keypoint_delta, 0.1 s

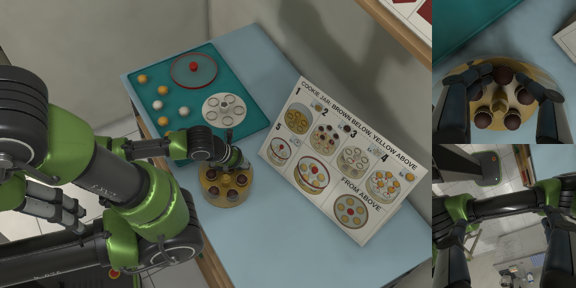R -266 541 222, 0 100 0, 99 0 17, 126, tips 0 -75 146, 12 74 147, -12 74 147. L 22 1192 684, 5 96 28, 98 0 -19, 39, tips 0 29 145, 12 -27 147, -12 -27 147. Base. Camera 2037, -1 84 54, 100 2 0

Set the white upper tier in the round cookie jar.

R500500500500500500500500500 L500490500504500499495500501t500500500i500499500m500500500 B500500500
